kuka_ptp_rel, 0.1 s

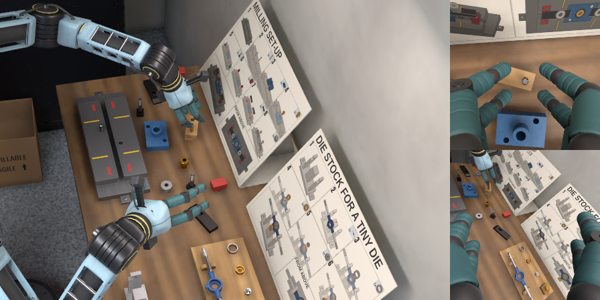R joints 18 33 25 129 -98 91 -132, 465 -247 1198, 63 66 -40, 77 -50 39, 112, tips 19 -66 131, 19 66 131, -19 66 131, -19 -66 131. L joints 65 35 -69 82 -128 73 -50, 632 176 947, 43 -3 -90, -7 -100 0, 30, tips 19 23 131, 19 -23 131, -19 -24 131, -19 24 131. Torso joints 743. Base. Camera 224 -1083 2387, 24 60 -76, 96 -28 8

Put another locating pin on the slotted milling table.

L: PTP_REL {A1 -0.26, A2 -0.52, A3 -0.21, A4 -1.09, A5 -0.24, A6 -0.75, A7 -0.30}
L: GRIP(29.0)
L: SET_thumb({thumb_x 0.0, thumb_y -1.5, thumb_z -0.5})
L: SET_index({index_x 0.0, index_y 1.8, index_z -0.5})
L: SET_middle({middle_x 0.0, middle_y 2.0, middle_z -0.5})
L: SET_ring({ring_x 0.0, ring_y -2.0, ring_z -0.5})
